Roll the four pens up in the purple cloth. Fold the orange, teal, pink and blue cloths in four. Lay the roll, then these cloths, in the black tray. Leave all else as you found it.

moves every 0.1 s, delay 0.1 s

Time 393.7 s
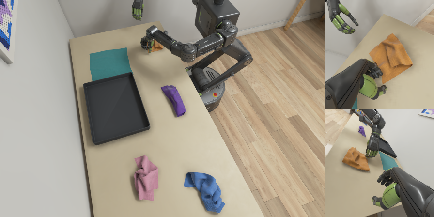C559 R451737606497598483483483403043t515517624i521576625m504576625r488576622l472578609e516700680 L471759538491598482534486407030t515476624i521431625m504430625r487430622l473428609e536705472

R503499495501501500500 L501496500
R505498490502502501500 L501493500
R507498485503503501500 L501489499
R508499482504505501500 L501486498
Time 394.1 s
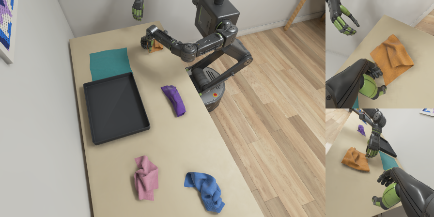C559 R452737603496599485481484403043t515517624i521576625m504576625r488576622l472578609e516700680 L471757538491598482534486407030t515476624i521431625m504430625r487430622l473428609e536705472

R509499480505505501500 L501483495501498500500
R509499480504505501500 L501480490502496500500t500502500i500498500m500498500r500498500l500498500
R509499480504506500500 L501480479504491499500
R510499480504506500500e493490492 L501482468505486499500t500504500i500497500m500497500r500497500l500496500
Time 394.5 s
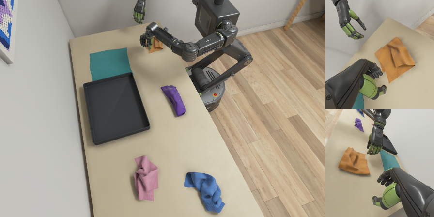C559 R456738594495600492472491404043t515517624i521576625m504576625r488576622l472578609e513698678 L471749533493599485540489409033t515477624i521429625m504429625r487428622l473427609e539701468

R510499480504505501500 L501485463506483500500
R509499480504505501500 L501487463506483500500t500504500i500496500m500496500r500497500l500496500
R509500480504506501500 L501488464506483499500i500497500e519495481
R509501481503506501500 L501489466505482499500t500504500i500496500m500496500r500496500l500497500
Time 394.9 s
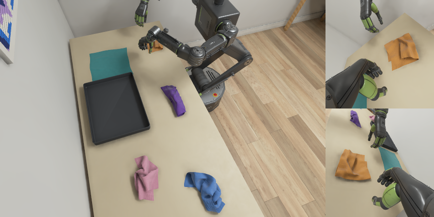C559 R459738587494600498465496406043t515517624i521576625m504576625r488576622l472578609e511694675 L471744520496600491559495420039t515480624i521426625m504426625r487426622l473423609e545701460

R509500481503506501500 L501490467505482499500
R510500480503506501500 L501491468505483500500t500504500i500496500m500496500r500496500l500496500
R511500478503506502500 L500490469504483500500l500497500
R511501477504507502500 L500491471503482499500t500504500i500496500m500496500r500496500l500496500
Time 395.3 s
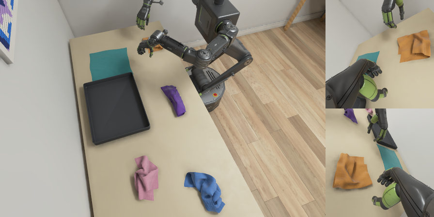C559 R463739577492600504456500410043t515517624i521576625m504576625r488576622l472578609e505690668 L471740504499600499581500441049t515485624i521421625m504421625r487421622l473419609e555699452

R511502477504508501500 L500492474502482499500
R511502477503509502500t500501500 L499492477501482499500t500504500i500496500m500496500r500496500l500496500
R511502478503509502500e488486475 L499492479500482499500e508489497
R512502478503509502500t500502500r500499500l500499500 L500492480500482500500t500505500i500496500m500496500r500496500l500496500
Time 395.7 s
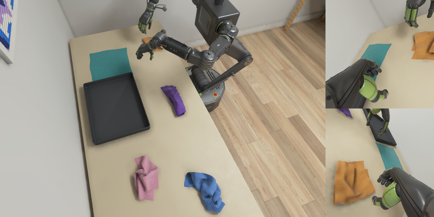C559 R466740569490599510446503416043t515518624i521576625m504576625r488576622l472578609e501687661 L470737495501600501593500462055t515488624i521418625m504418625r487417622l472415609e558697450

R512503477503509502500t500501500i500499500m500499500 L500493481500482501500i500497500
R512504477503508502500i499500500m500500501 L499494483500482501500t500505500i500496500m500496500r500495500l500497499
R511504477503508502500t500505500i500497500m500499500 L499494485499482501500i500497500l500498499
R511505478503508502500t500501500i500499500m500501500 L499495488499483501500t500503500i500496500m500496500r500496500l500497499
